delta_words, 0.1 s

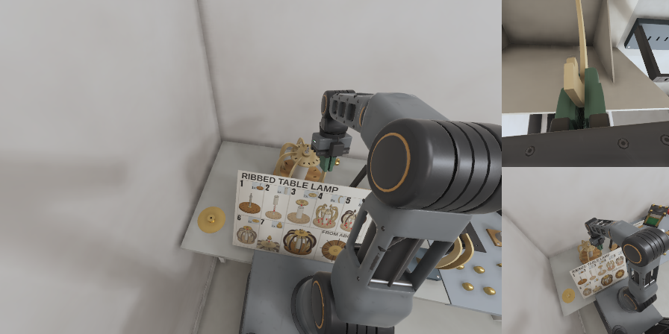R 236 470 375, 4 93 -35, 99 -1 11, 4. Base. Camera 737, 0 79 62, 100 0 0

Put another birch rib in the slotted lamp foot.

R left 14 down 41 away 26 cw 2 close 4
